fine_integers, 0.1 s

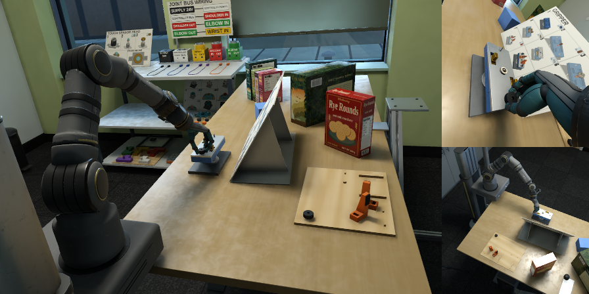R 571 -62 91, -1 1 -100, 72 -69 -1, 17, tips 11 25 104, 21 54 105, 4 54 104. Base. Camera -431 -480 586, 86 30 -41, 29 -95 -9
57078,-6196,9142,-28822,-12277,52,1703,1083,2464,10407,2059,5442,10470,416,5412,10439,0,0,0

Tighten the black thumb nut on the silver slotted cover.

57126,-6267,9207,-30031,-8937,41,169,1607,5118,9296,1825,4227,10065,474,4339,9966,-3,3,-1
